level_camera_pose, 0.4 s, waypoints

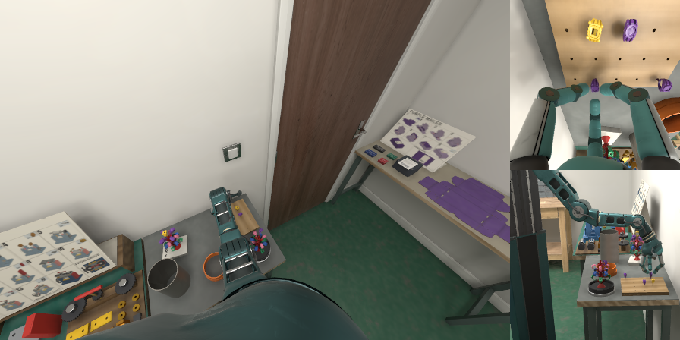R -171 821 458, -12 99 -7, -2 -7 -100, 21, tips 0 -20 151, 15 9 151, -16 9 151. Base. Head 20 47. Camera 880, 0 73 68, 100 0 0
R457705364488599493498493400021t500500500i500500500m500500500 B500500500 E500500

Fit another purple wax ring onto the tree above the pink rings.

R457707364488599494497493400020t500502499i499500500m501499500 E501501
